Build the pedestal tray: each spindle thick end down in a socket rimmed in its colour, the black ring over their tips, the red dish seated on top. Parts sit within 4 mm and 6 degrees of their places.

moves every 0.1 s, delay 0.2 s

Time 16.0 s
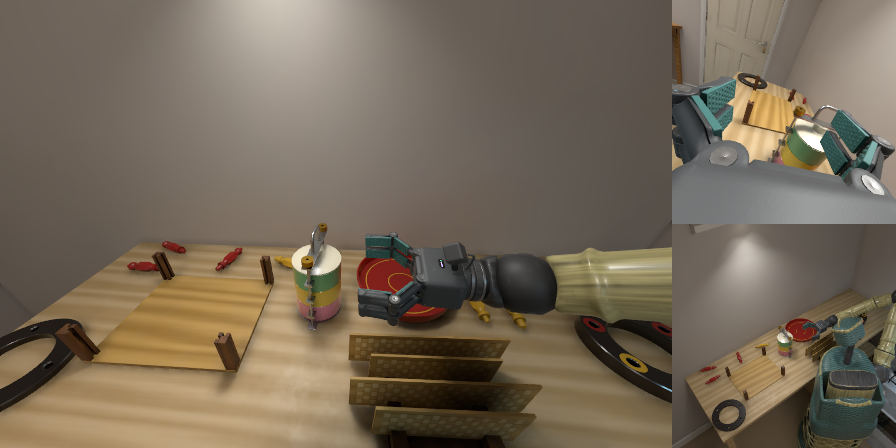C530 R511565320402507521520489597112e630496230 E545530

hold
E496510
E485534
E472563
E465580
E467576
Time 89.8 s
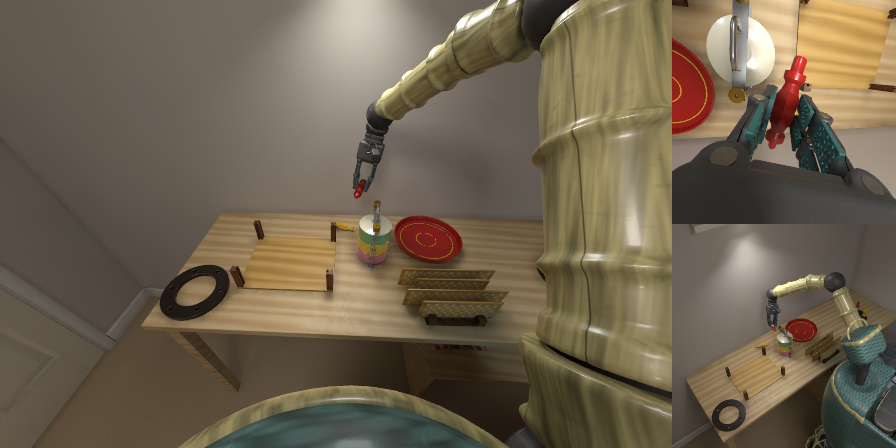C540 R530602425480597485406485530029e573490333 E492540

R564485475e540486471
R564487475499501499500e538488470
R564490475500502496500e532487470
R565492474501503493500
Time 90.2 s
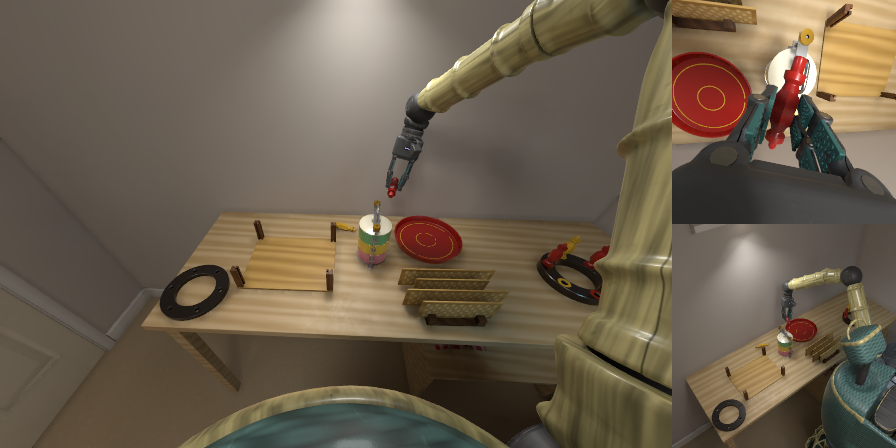C540 R557596414480597485406485530029e591483320 E492540

R565495474502505489500
R565497474502507486500
R565499475503509484500
R565501475505510482500e484480476
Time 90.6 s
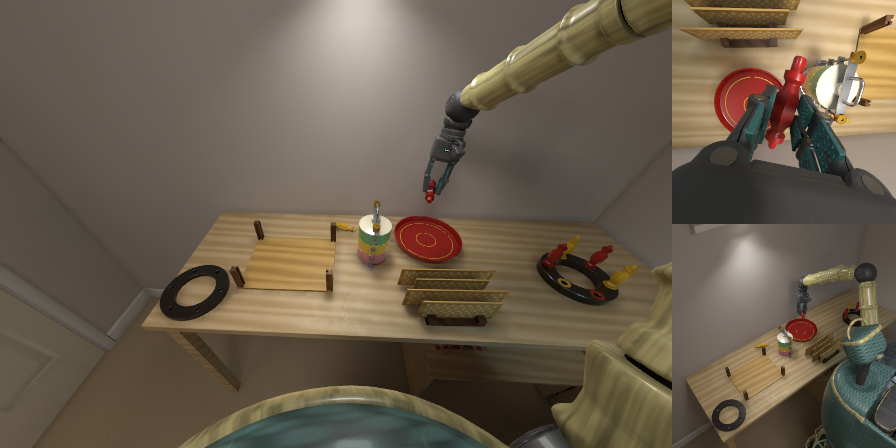C540 R584594403492599489407496537029e597476307 E492540

R566503475506510480500
R565505475507511480500
R564507476509512479500
R564509476510512478500e454490504
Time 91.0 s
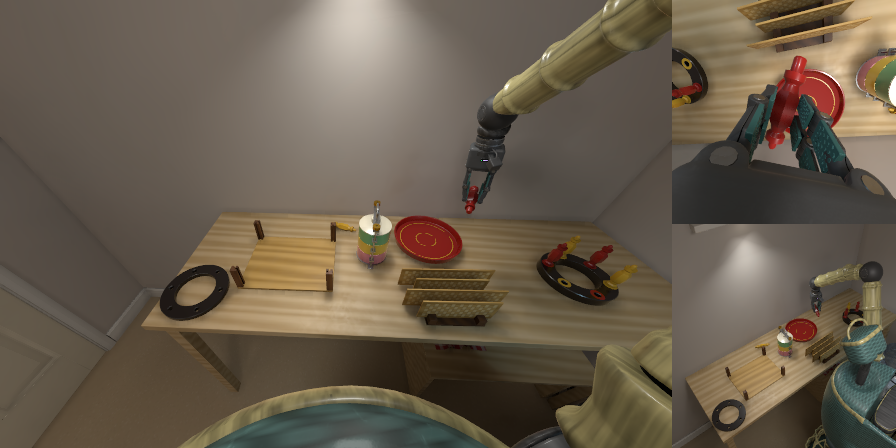C540 R612596393516599497416515551029e589469298 E492540

R563512476511512478500e448497515
R562514476512511479500e439505529
R557514479512510481500e436515540
R550513481512509482500e439525548
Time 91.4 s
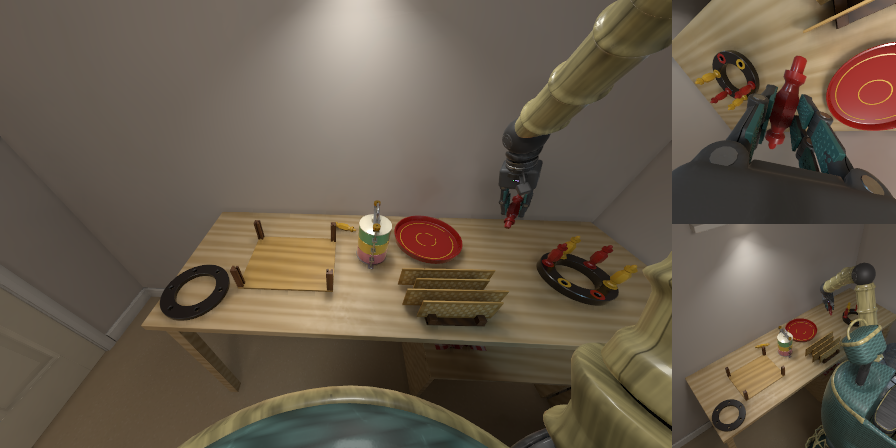C540 R639602382544589507433528569029e569467304 E492540

R544513483511508484500e442536553
R538513485510506486500e445544555
R534513488510506487500
R532513488509505488500
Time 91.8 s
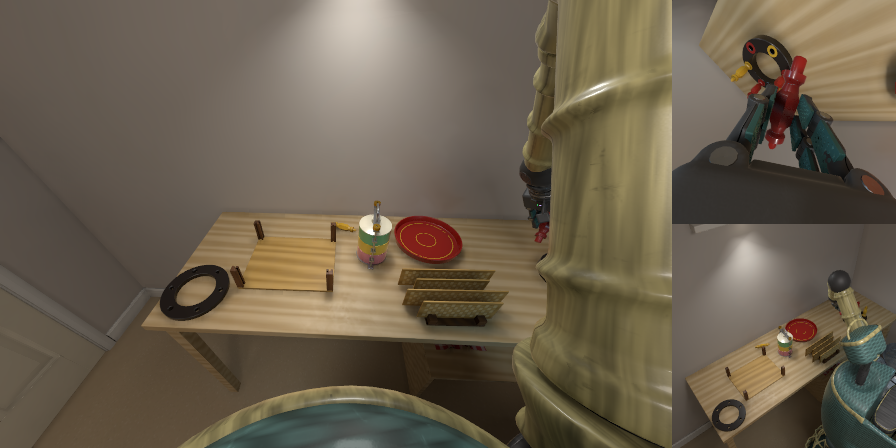C540 R659608374564576514448529580029e547480324 E492540

R532514489509504489500
R532515488509504489500e477567548
R535518487510504489500e489568544
R539521486512504488500e501571542
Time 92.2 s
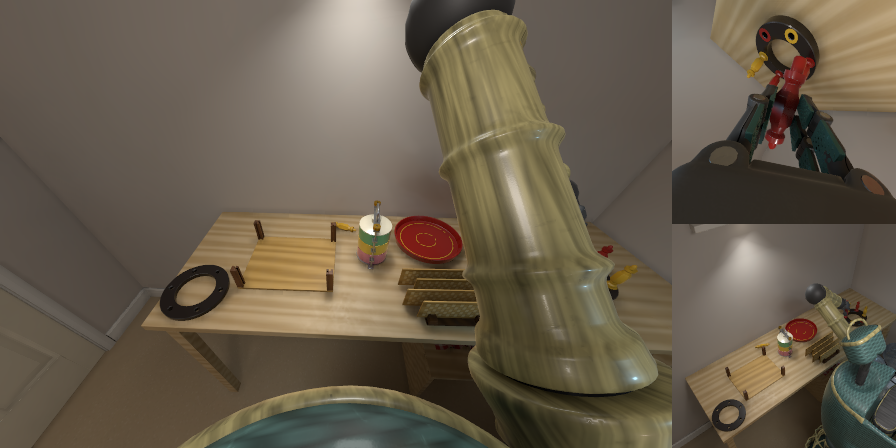C540 R673614369576563518458525588029e534505345 E492540

R543525484513504487500e515570539
R547530483513504486500e532565533
R549534481514504486500e540567529
R549538480513503487500e540576526
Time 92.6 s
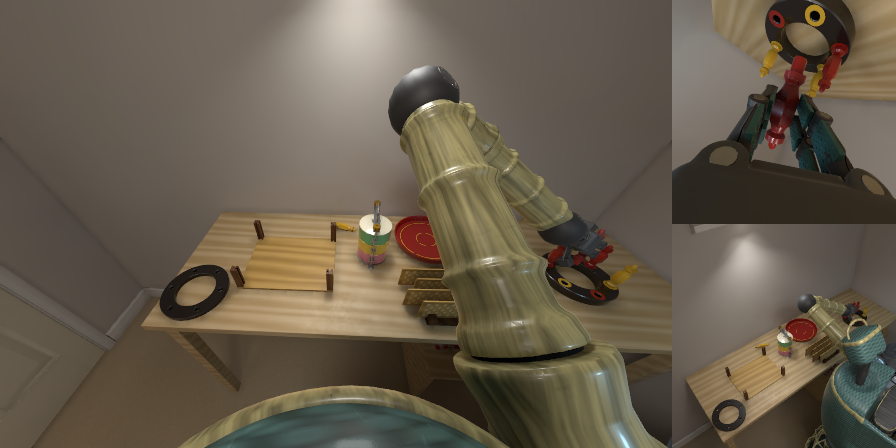C540 R692624362586545523468515594029e541532360 E492540

R544538482512502489500
R536535485509501491500
R527529488507501493500
R518521492505501496500
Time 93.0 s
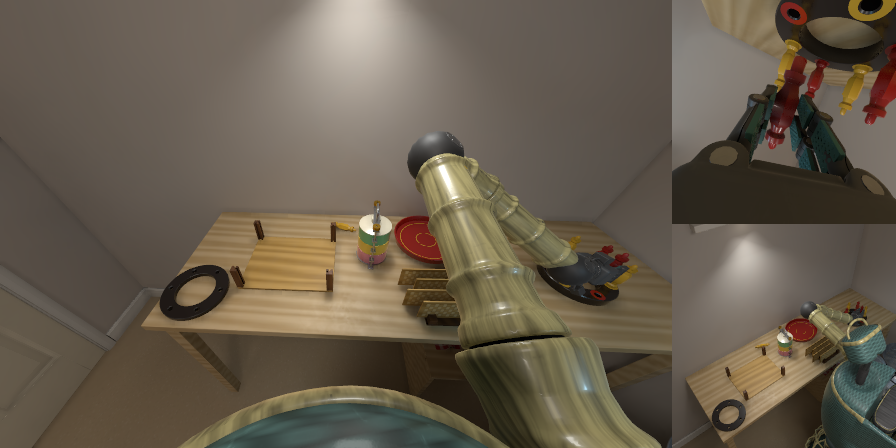C540 R710640354593526525473503596029e557561369 E492540

R510513496503500498500
R504505498501500499500
hold
hold
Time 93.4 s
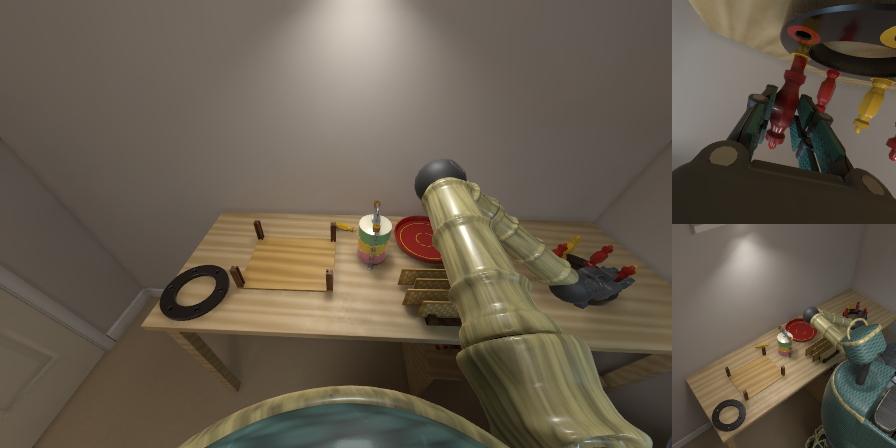C540 R716646352594521526474500597029e563572370 E492540

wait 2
R499499500
hold
R498499500
R499499500
hold
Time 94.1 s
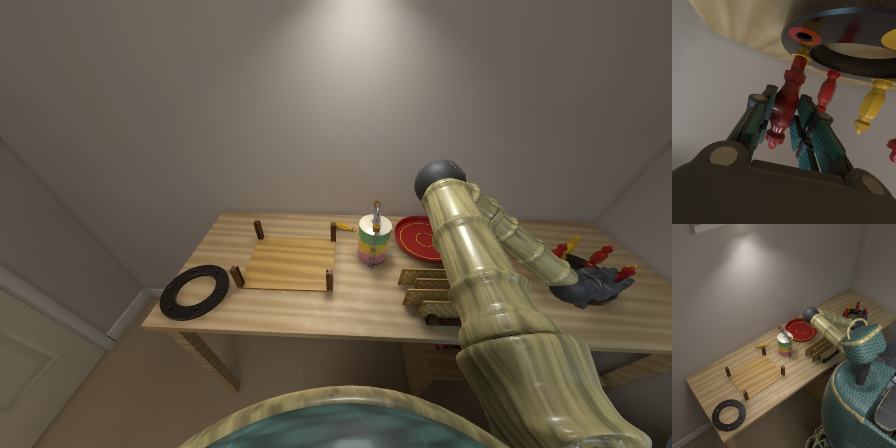C540 R716646352594521526474500597029e562572370 E492540

hold
R499503499499500499500
R499507498498500499500
R500511499
R500512500
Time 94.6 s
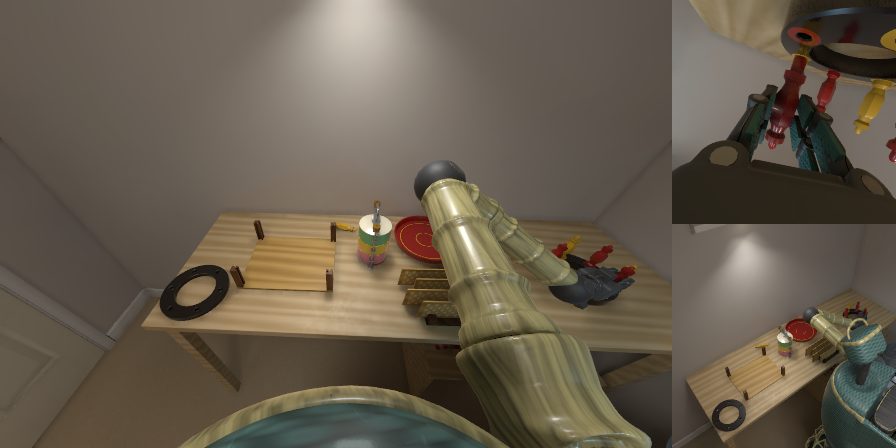C540 R715647352594521525474501597029e562574370 E492540

R500513499e498516501
R499513500e500515501
R499511500e500511500
R499509500
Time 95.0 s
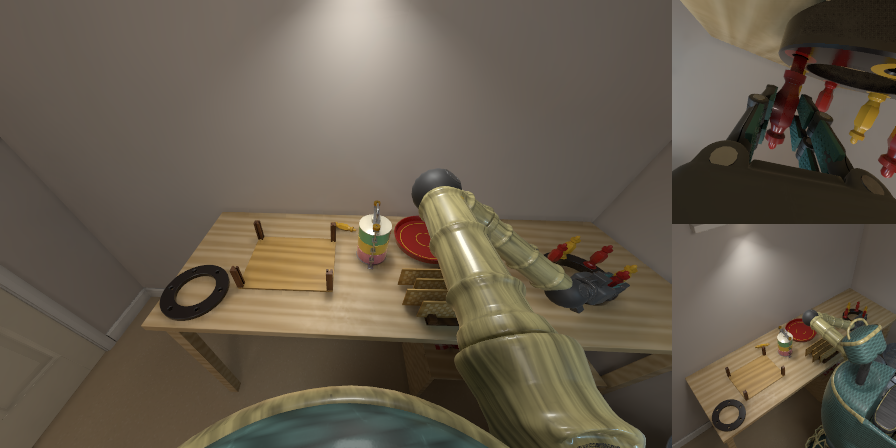C540 R716653352595521525474502597029e562580370 E492540

R499505500
hold
hold
R500501500499500501521
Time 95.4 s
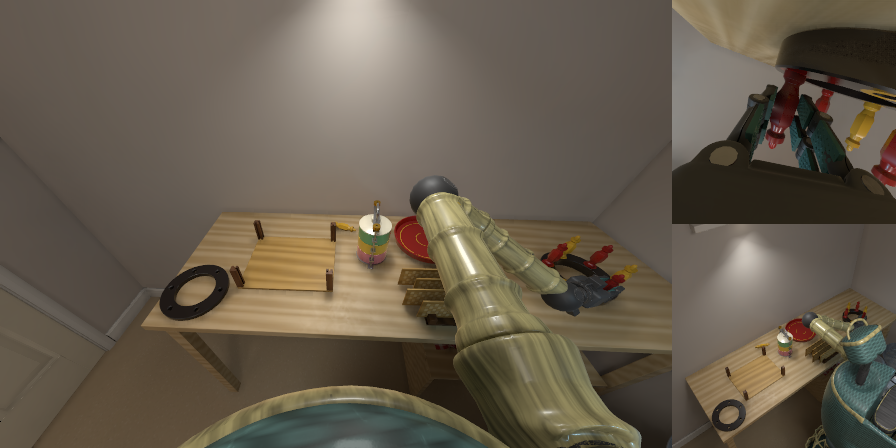C540 R716656352595520525474502597029e562583370 E492540

hold
hold
hold
R495492499
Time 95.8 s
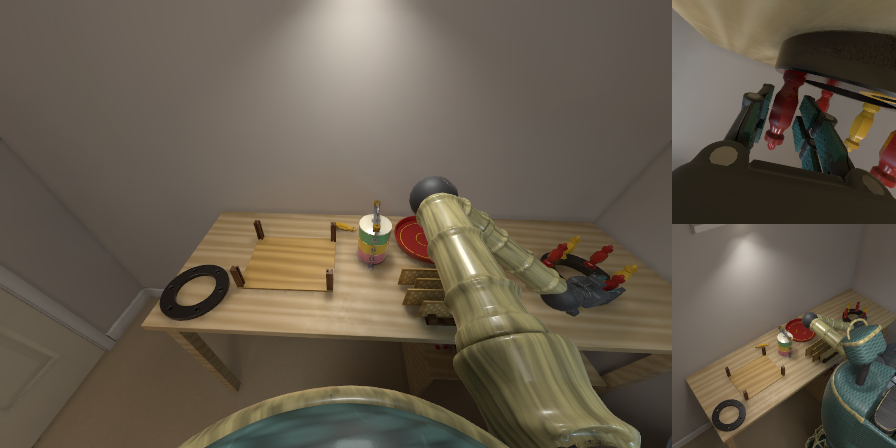C540 R716656352595521525474502597050e562582370 E492540

R489482497
R485468497501500503500e487465500
R486455499502500506500e491443497
R487448501502500508500e495423492
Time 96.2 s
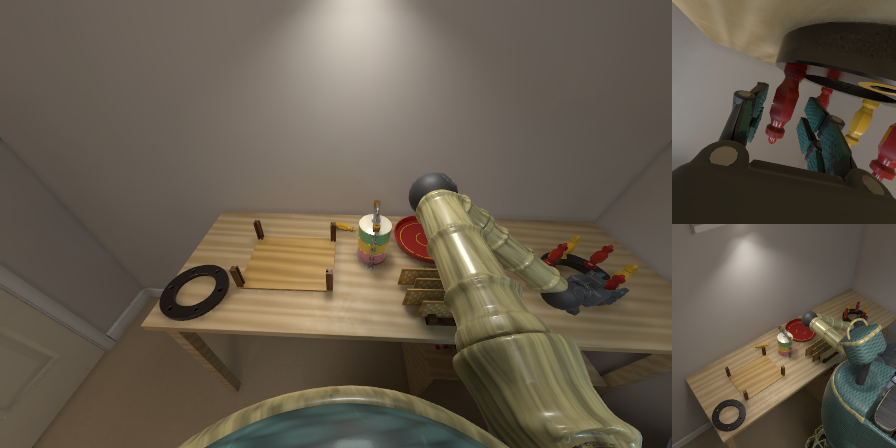C540 R713651351594522525474502597050e559574370 E492540

R486448503502501509500e498414485
R483452505502501510500e496413478
R479454507502501510500
R475456509502501511500
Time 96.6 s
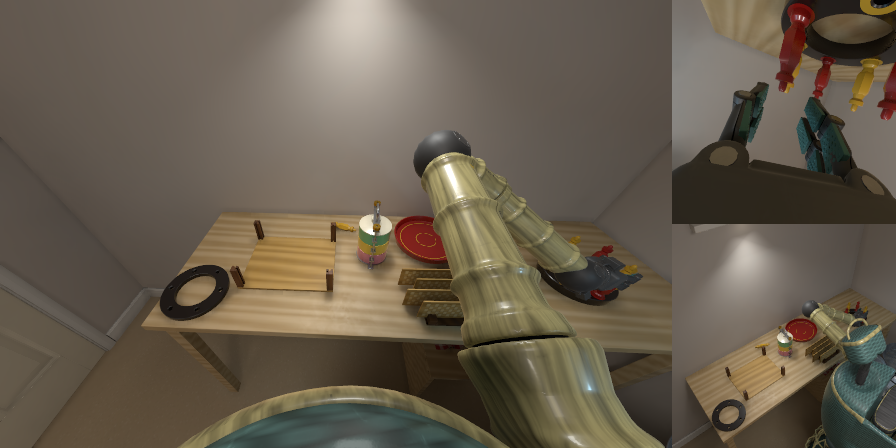C540 R706631352591532525475496597050e557540364 E492540

R472458512502501512500
R468460514503502513500
R465462515503502514500
R460465518502502515500
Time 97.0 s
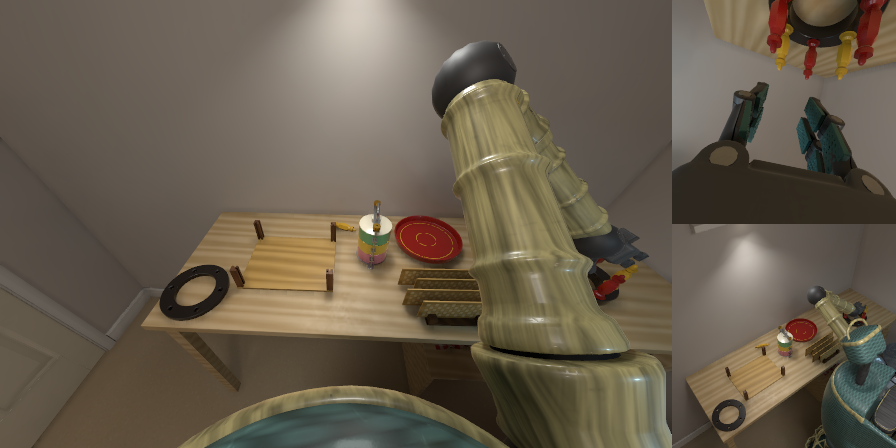C540 R695613357585547525477488597050e552506347 E492540

R457467520502503516500
R452469523503504518500
R448471525503504520500
R445475526502504521500
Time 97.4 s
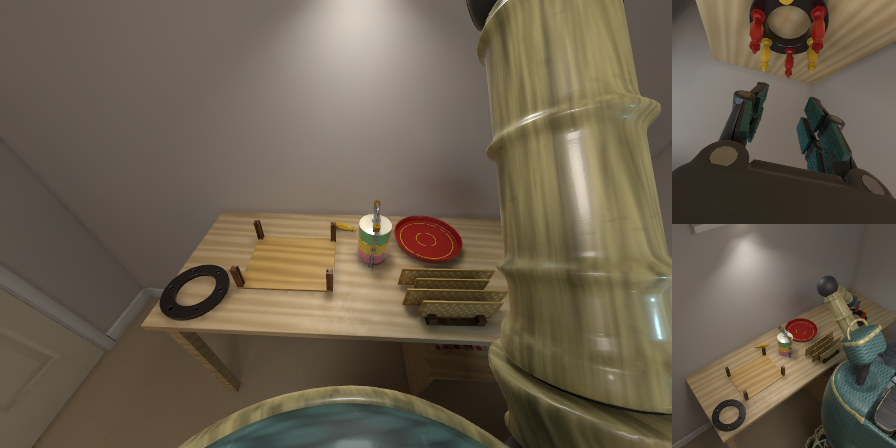C540 R678598365574563524485480597050e547480323 E492540

R443478527502504521500
R441482529502505521500
R440484530501506521500e508482470
R439487530500506521500e511487478
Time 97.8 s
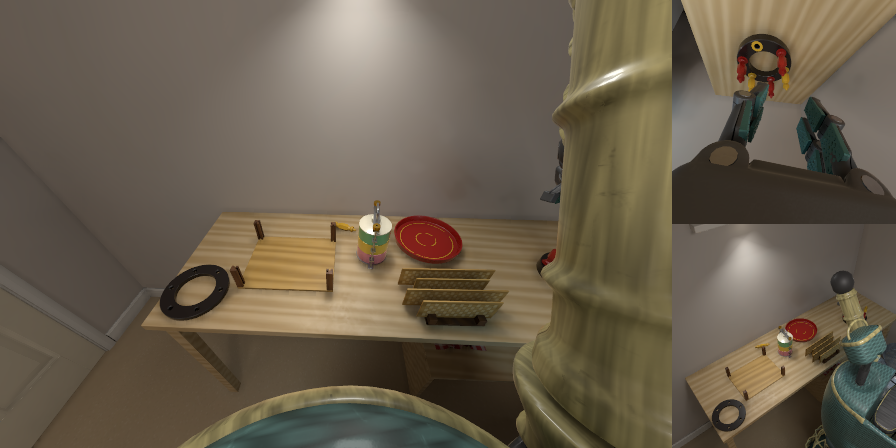C540 R654588376554581523498474597050e546466304 E492540

R439490530500506522500e511492485
R438494531500506522500e511496493
R437497531500506521500e511499499
R437499531499506520500e510501504
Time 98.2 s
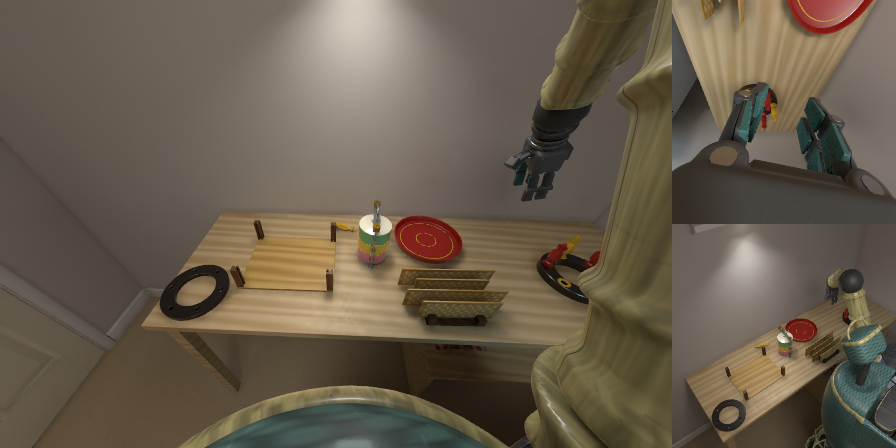C540 R629582388529594519515476596050e549463297 E492540

R437501531499505519516
R437504531499505518500
R437507531498505517500
R438509531498505516500
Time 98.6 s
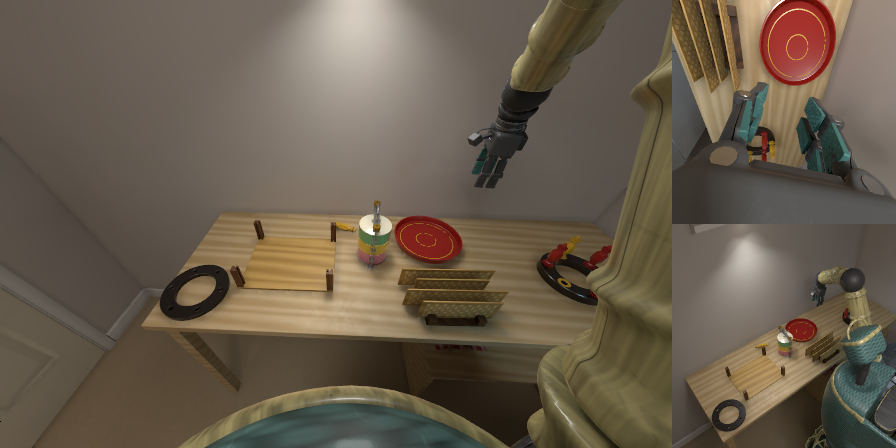C540 R602581400504599517529483594056e550464300 E492540

R438511531498505516500
R438515530498504514500
R439517529498504513500
R439520529498503510500
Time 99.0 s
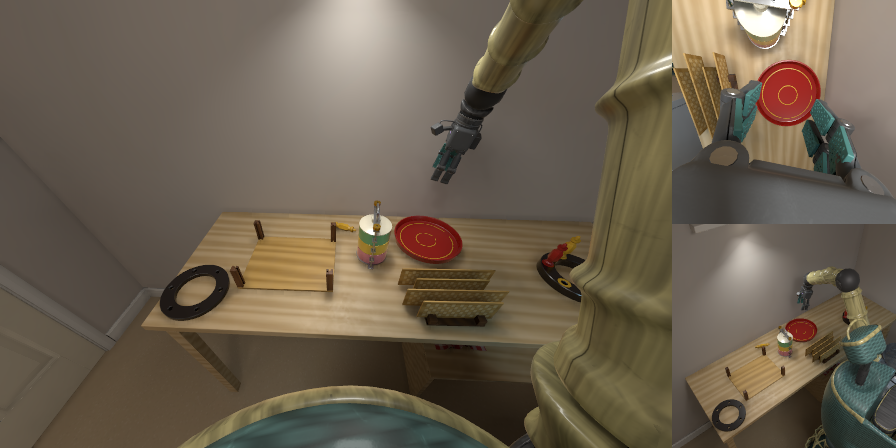C540 R577584413484598514538494592066e550469308 E492540

R441523529
R442527529
R442531528501500502500
R445535526
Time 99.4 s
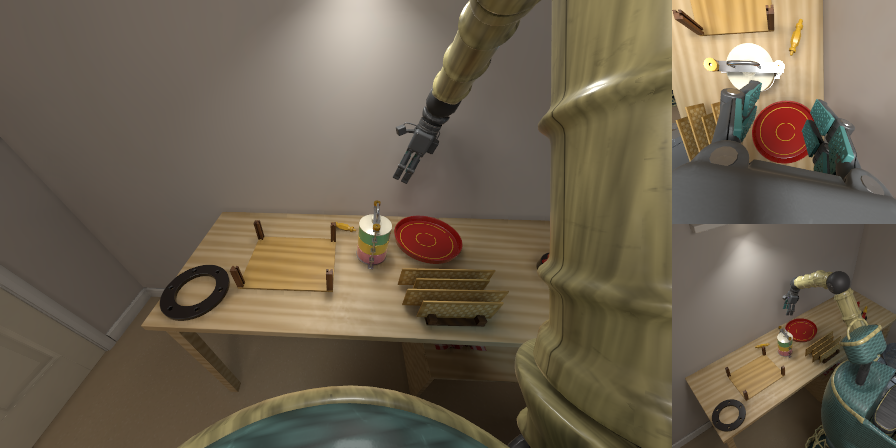C540 R552593425475596512541500591066e542477319 E492540

R448539525
R451544524
R454548522
R459553519
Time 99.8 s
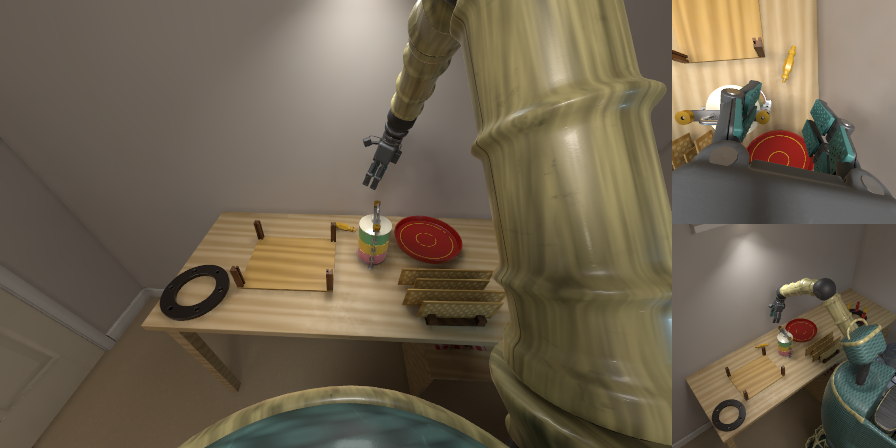C540 R530607436474596512541500591066e531488330 E492540

R465558517
R471561514
R476563511
R483558507
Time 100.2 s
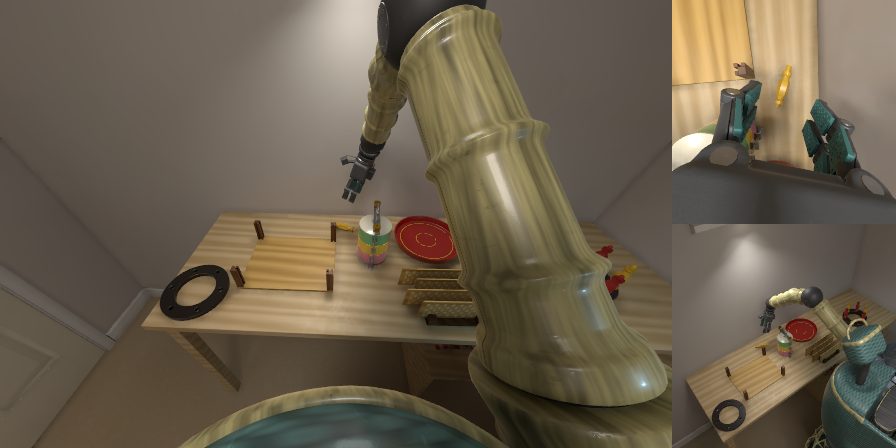C540 R514629444474596512541500591066e524504342 E492540

R488550504
R493538502
R496526501
R498514501
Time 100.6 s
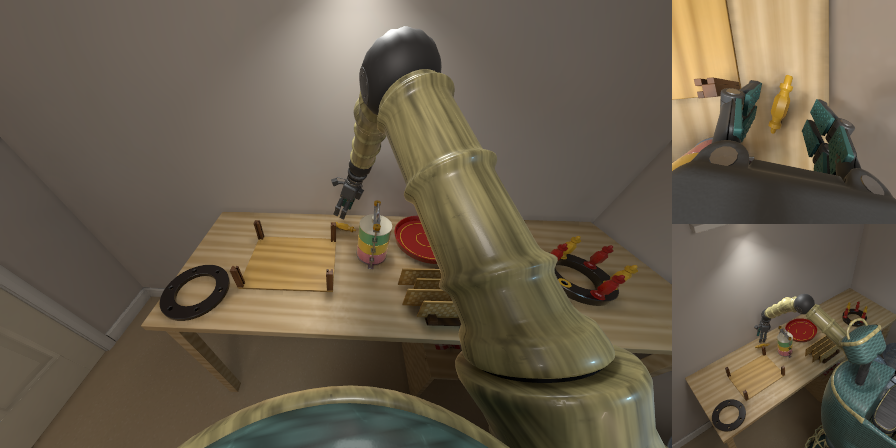C540 R508651447474596512541500591066e523518350 E492540

hold
hold
hold
hold
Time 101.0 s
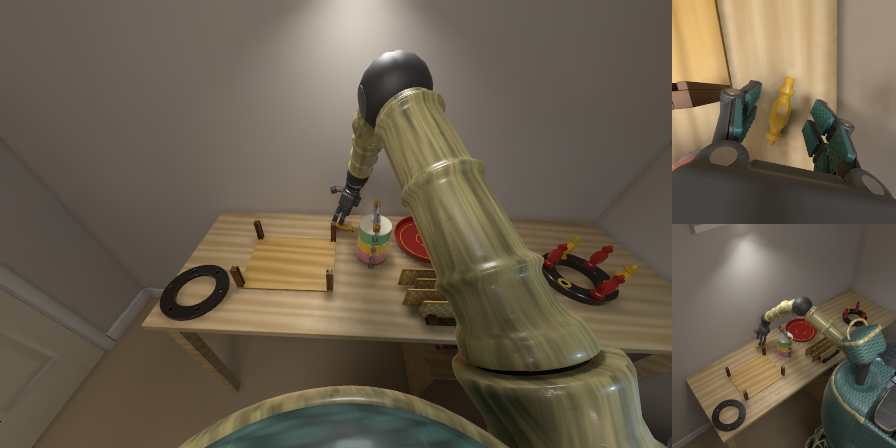C540 R507656448474596512542500591066e523520352 E492540

hold
R499500499
R500500498
R500500499
hold
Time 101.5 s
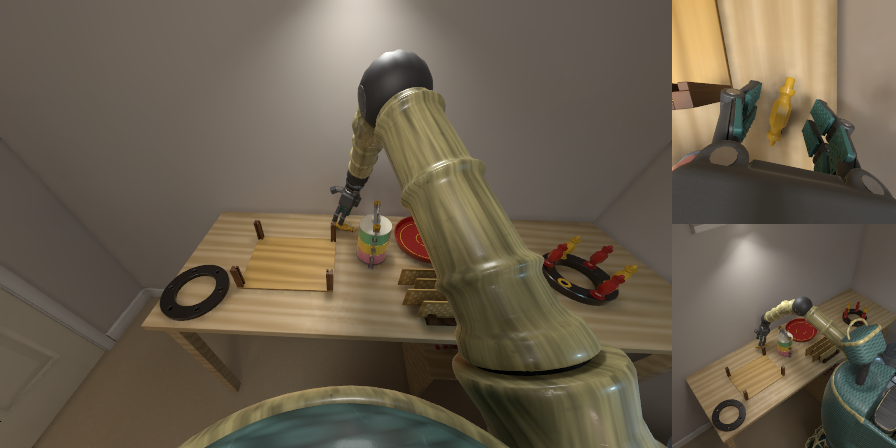C540 R507656447474596512542500591066e523520352 E492540

hold
R503510499
R507519499500501500500
R507525499
R505524500
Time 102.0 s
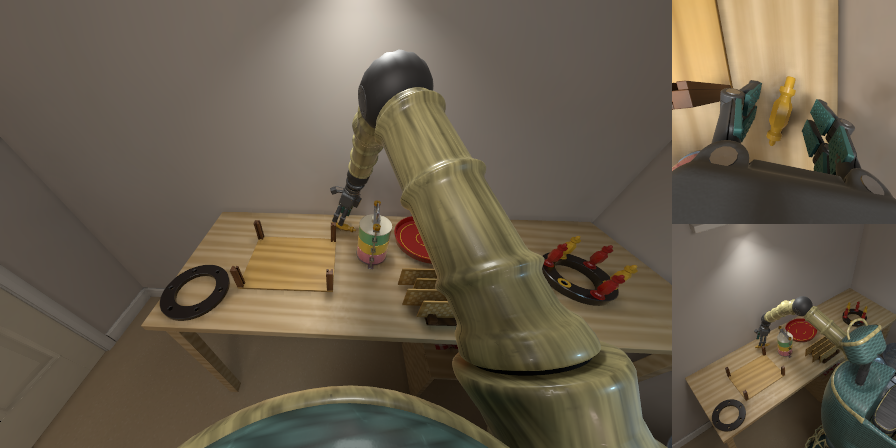C540 R508659447474596512542500591066e524522353 E492540

R502519500
R500512500500500500460
R499505500500500500460
R499502499500500500460
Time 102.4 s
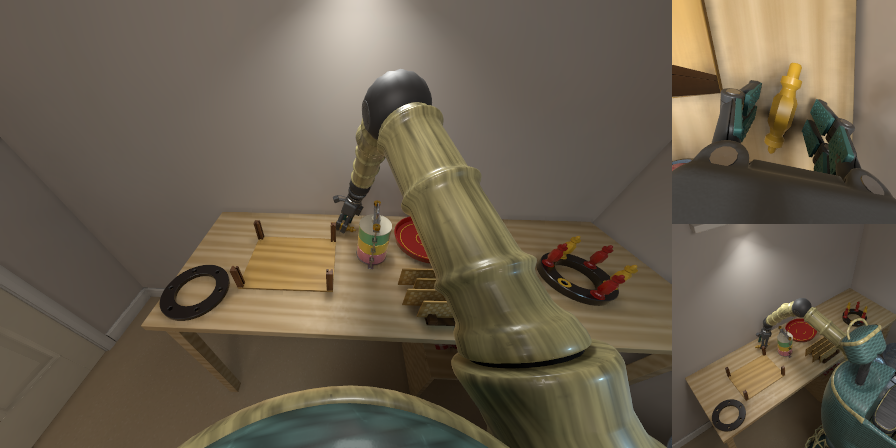C540 R510669447474596512542500591066e525528356 E492540

R500500499500500500460
R500500500500500500468
hold
R500498500
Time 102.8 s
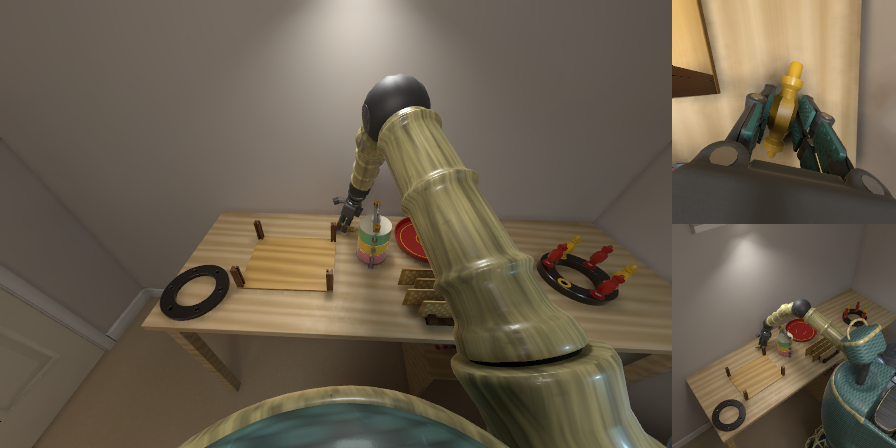C540 R510670447474596512542500591032e525528356 E492540

R503488503
R508475508501499498500
R521463514502498496500
R534458518503496493500
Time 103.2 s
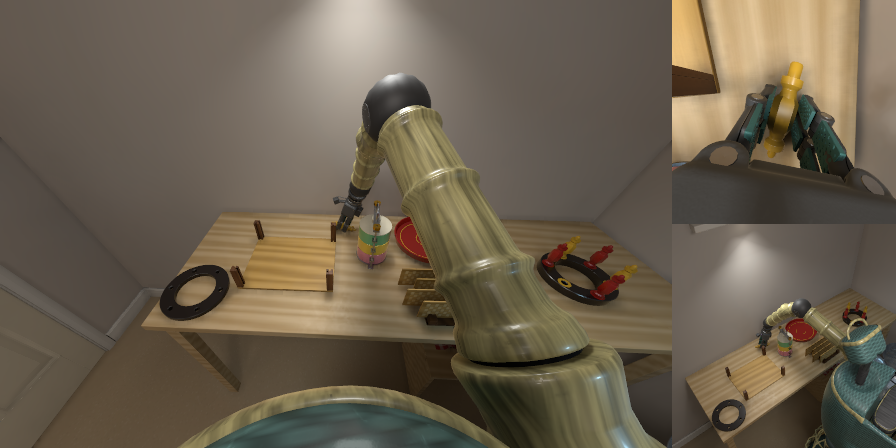C540 R511666448474596512542500591032e525526355 E492540

R547460516504495491500
R555465509505495490500
R559469502505495489500
R560471496504494488500
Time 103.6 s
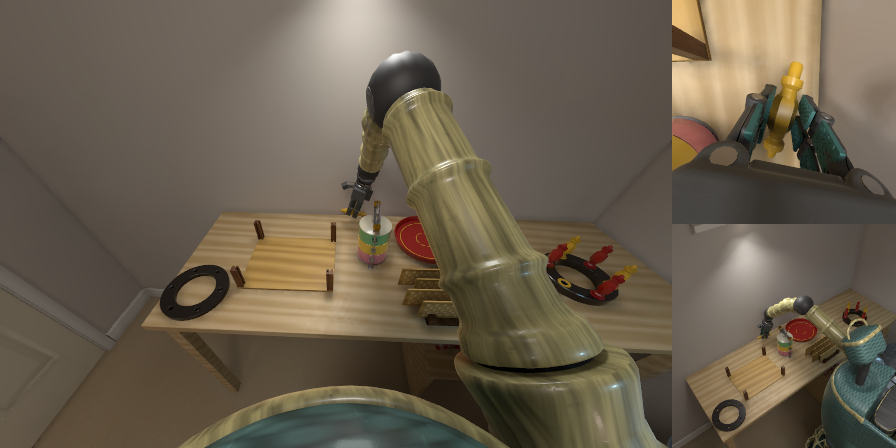C540 R527650455483597516536491593032e528517351 E492540

R560475491504494487500
R561479486505494486500
R562481482505493485500
R562483478504493484500
